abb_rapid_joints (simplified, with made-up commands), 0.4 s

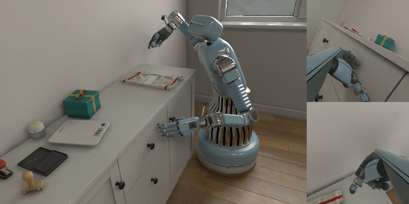R joints 158 83 -84 134 -87 105 -9, 535 -159 387, 57 51 -65, 38 -86 -34, 14, tips 17 62 127, 16 116 128, 7 70 82, -9 63 71, -21 61 63. L joints 2 25 47 119 85 -43 27, 536 406 123, 54 -77 -34, -84 -52 -14, 97, tips 16 -33 126, 25 -146 127, 7 -146 127, -11 -147 122, -27 -149 106. Torso joints 93. Camera 699 1405 806, -8 -88 -48, -99 13 -7
T_ROB_R: MoveAbsJ [158.4,83.3,-84.3,134.1,-87.4,104.9,-9.3], v10, fine, tool0;
T_ROB_R: g_MoveTo 14.1;
T_ROB_R: Set_thumb [17.1,62.2,127.4];
T_ROB_R: Set_index [16.5,115.6,127.6];
T_ROB_R: Set_middle [6.7,70.1,81.5];
T_ROB_R: Set_ring [-9.1,63.1,71.0];
T_ROB_R: Set_little [-20.7,60.8,62.7];
T_ROB_L: MoveAbsJ [2.2,25.3,46.6,118.7,85.2,-43.4,26.7], v10, fine, tool0;
T_ROB_L: g_MoveTo 96.6;
T_ROB_L: Set_thumb [16.4,-32.6,126.3];
T_ROB_L: Set_index [25.2,-145.7,127.5];
T_ROB_L: Set_middle [6.5,-145.6,127.4];
T_ROB_L: Set_ring [-11.5,-146.5,122.1];
T_ROB_L: Set_little [-27.1,-148.8,106.3];
Set_torso [93.3];

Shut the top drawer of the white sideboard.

T_ROB_R: MoveAbsJ [158.2,83.3,-84.4,133.9,-87.6,104.8,-9.5], v10, fine, tool0;
T_ROB_R: g_MoveTo 12.1;
T_ROB_R: Set_thumb [16.5,63.3,127.2];
T_ROB_R: Set_index [16.5,115.7,127.5];
T_ROB_R: Set_middle [6.9,68.9,81.5];
T_ROB_R: Set_ring [-9.3,63.3,71.1];
T_ROB_R: Set_little [-20.1,60.2,62.8];
T_ROB_L: MoveAbsJ [3.4,25.9,45.1,118.4,83.8,-43.2,27.6], v20, fine, tool0;
T_ROB_L: g_MoveTo 98.2;
T_ROB_L: Set_thumb [16.2,-32.7,126.6];
T_ROB_L: Set_index [26.9,-148.9,127.1];
T_ROB_L: Set_middle [6.6,-144.9,128.1];
T_ROB_L: Set_ring [-11.5,-146.3,122.2];
T_ROB_L: Set_little [-27.1,-148.9,106.3];
